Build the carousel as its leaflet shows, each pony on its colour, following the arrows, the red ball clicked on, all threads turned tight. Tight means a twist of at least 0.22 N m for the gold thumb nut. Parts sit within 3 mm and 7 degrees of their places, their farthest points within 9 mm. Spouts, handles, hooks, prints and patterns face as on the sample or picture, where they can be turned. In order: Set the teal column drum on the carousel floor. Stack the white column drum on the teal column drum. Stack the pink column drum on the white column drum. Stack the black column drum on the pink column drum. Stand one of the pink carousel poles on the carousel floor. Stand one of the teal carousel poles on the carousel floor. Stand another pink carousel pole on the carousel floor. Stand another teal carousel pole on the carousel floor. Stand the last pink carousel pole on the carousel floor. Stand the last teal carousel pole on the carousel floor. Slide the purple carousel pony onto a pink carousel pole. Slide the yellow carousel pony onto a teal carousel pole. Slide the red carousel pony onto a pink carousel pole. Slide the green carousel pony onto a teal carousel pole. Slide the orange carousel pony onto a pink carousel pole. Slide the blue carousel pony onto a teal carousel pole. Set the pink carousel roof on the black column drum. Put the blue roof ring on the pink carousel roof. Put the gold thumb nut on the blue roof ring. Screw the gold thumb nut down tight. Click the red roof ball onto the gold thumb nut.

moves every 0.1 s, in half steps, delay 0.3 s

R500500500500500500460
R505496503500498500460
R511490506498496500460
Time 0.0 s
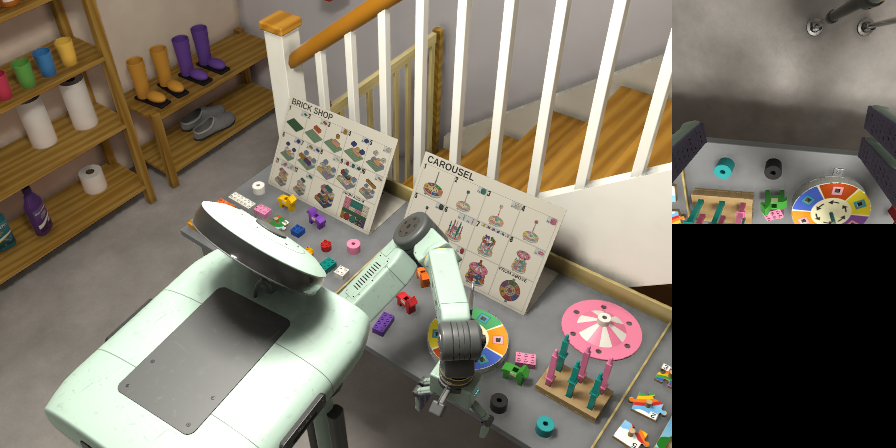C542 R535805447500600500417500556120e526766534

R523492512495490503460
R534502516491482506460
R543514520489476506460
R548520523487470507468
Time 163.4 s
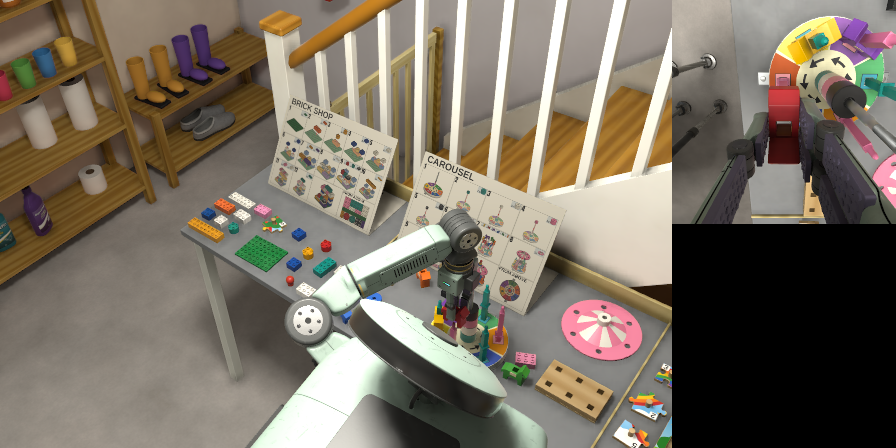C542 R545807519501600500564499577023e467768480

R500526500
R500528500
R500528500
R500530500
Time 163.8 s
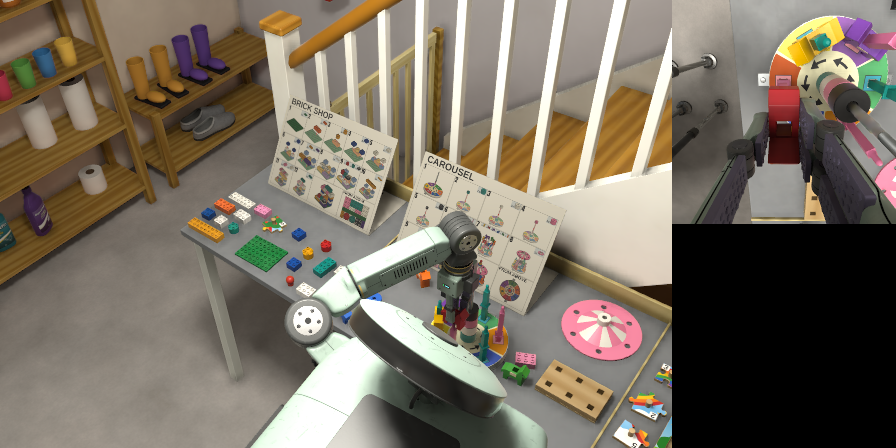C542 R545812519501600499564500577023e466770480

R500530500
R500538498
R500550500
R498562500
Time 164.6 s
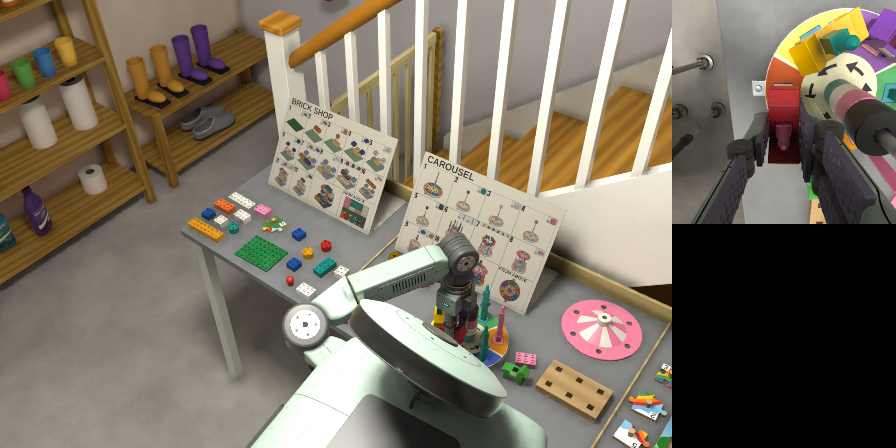C542 R545828519501600499564501577023e463778482

R500522500
hold
hold
hold
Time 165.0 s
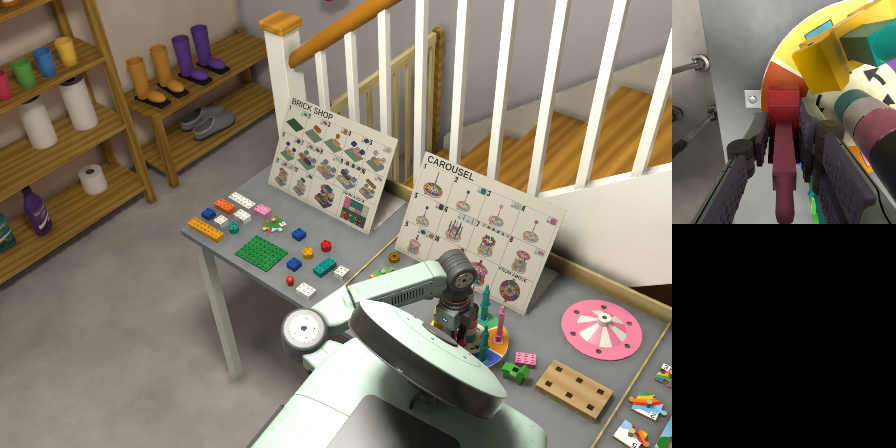C542 R545838519501600499564500577023e463782483

R500500500500500500512
hold
hold
hold
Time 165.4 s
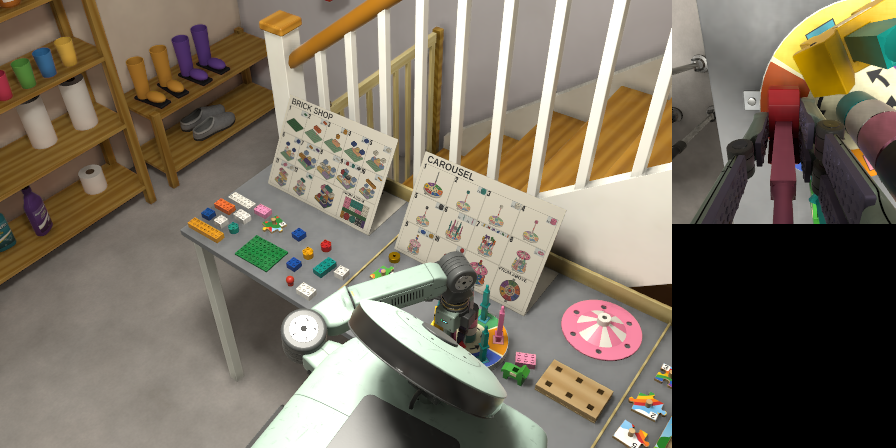C542 R545839519501600499564500577024e462782483

hold
hold
hold
hold
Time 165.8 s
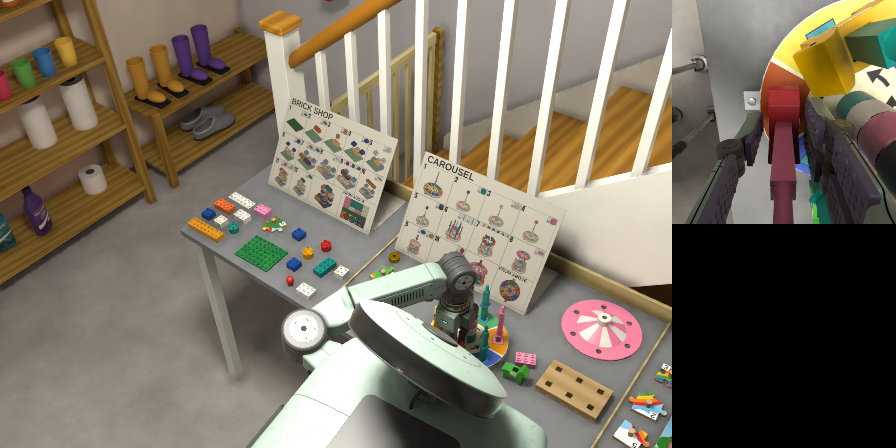C542 R545839519501600499564500577036e462782483

R500488500
R500472500
R500446500
R500424500500500500506
R504408499502498502500
R509402496503496505500
R521404492503496505500e534450507
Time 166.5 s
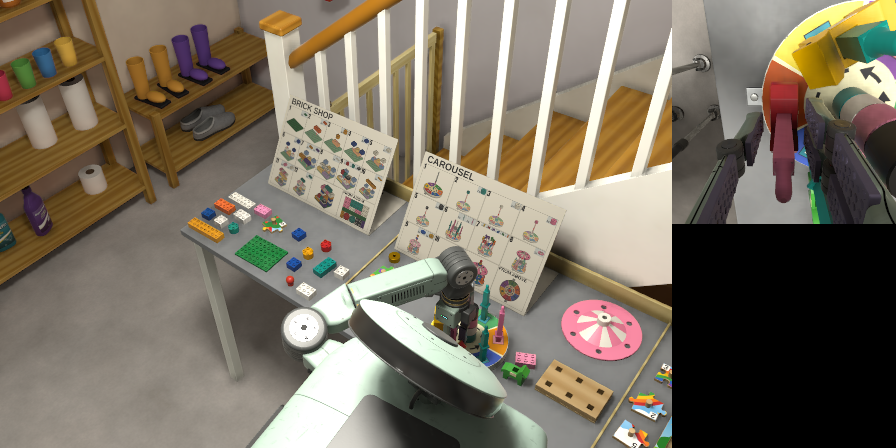C542 R545831519501600499564500577036e463777481

R532416487503498505500e538478527
R545442483503498504500e542488534
R555474481503496504500e545480530
R569504476503496505500e551476529
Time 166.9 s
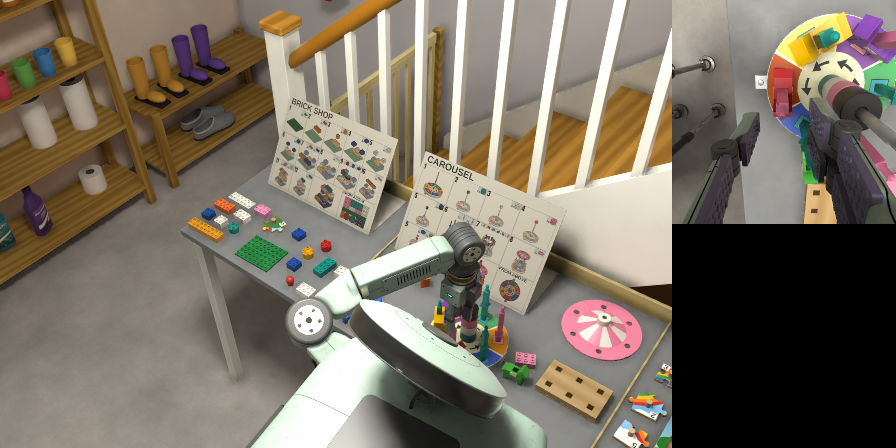C542 R548811518498600502562500578042e469768483

R576530472503496505500
R580552470503496505500e559492537
R578562470505496503500e562520553
R570572474505496503500e560532555
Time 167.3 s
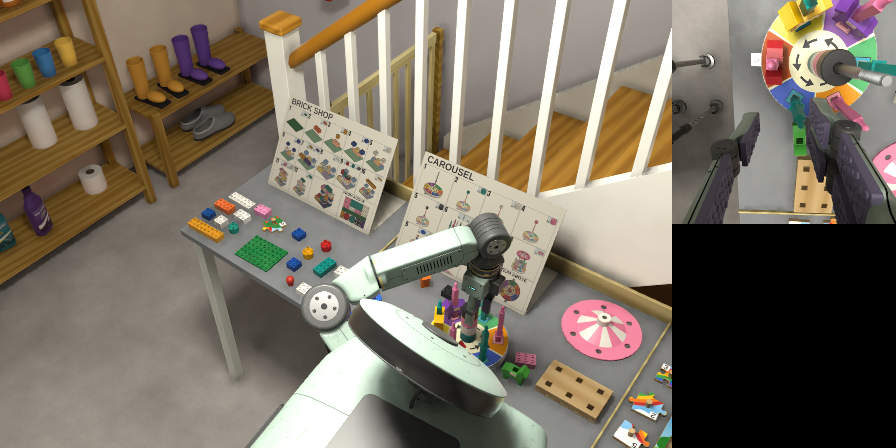C542 R560807513495600504561500580042e480764489

R562580475503496504500
R547584480503496504500
R532578487503496504500
R517562494
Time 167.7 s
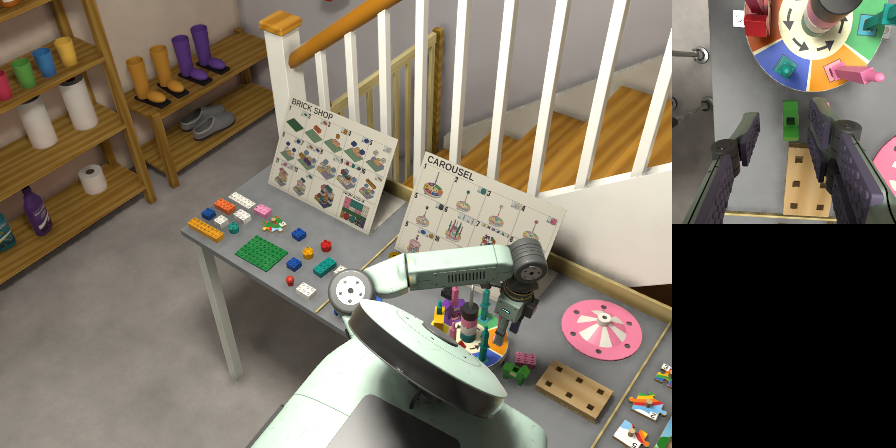C542 R577823507490599507558500582042e493768499

R508540498
R500516500
hold
R500500500
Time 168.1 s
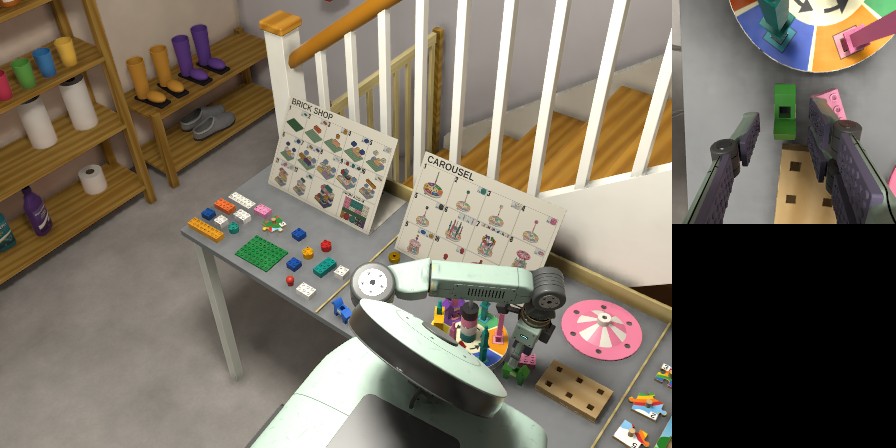C542 R582835505488599508556501583042e499770503

hold
R500502500500500500492
R500510500
R500522500500502500500
R500538500
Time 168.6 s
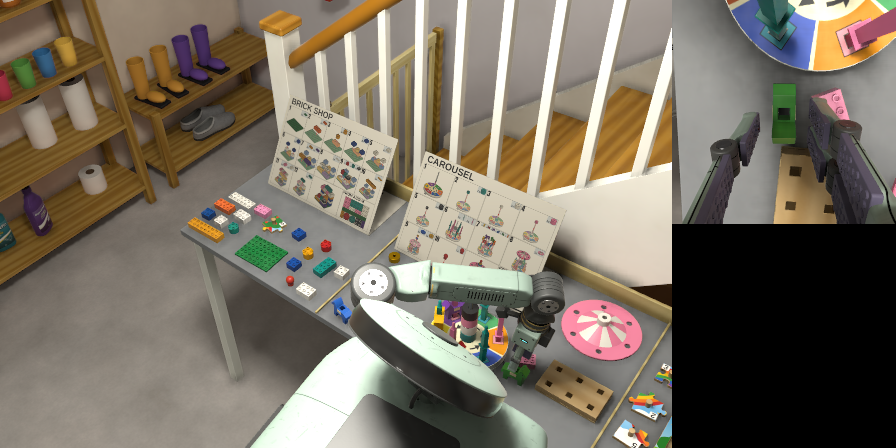C542 R582836505488599508556500583042e499771503

R500548500
R502544500e500526510
R500528500
R500512500
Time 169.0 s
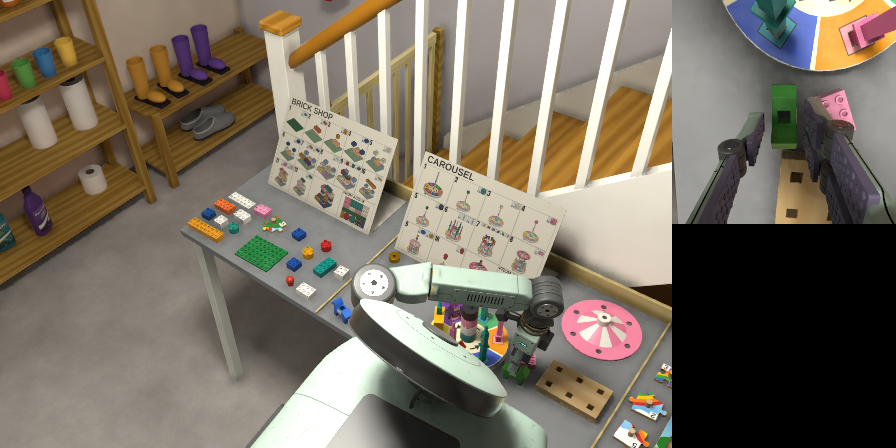C542 R582842505488599508557500582034e499774504

hold
hold
R500500500500500500482
hold
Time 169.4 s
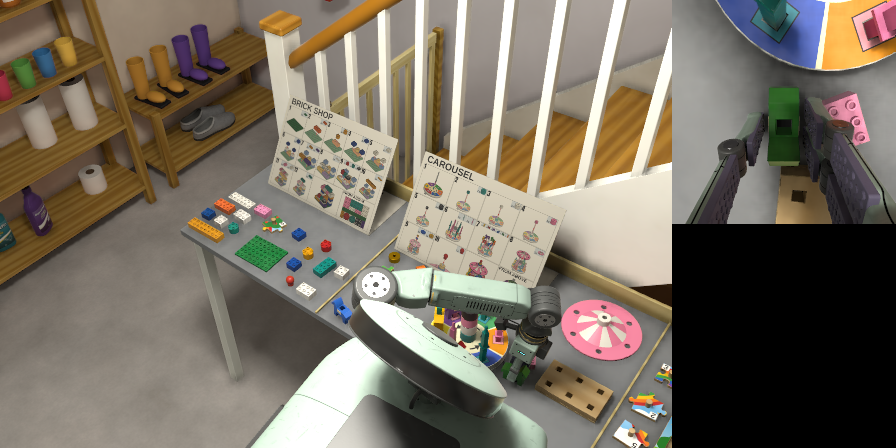C542 R582847505488599508557500582034e499776505

hold
hold
hold
hold
hold
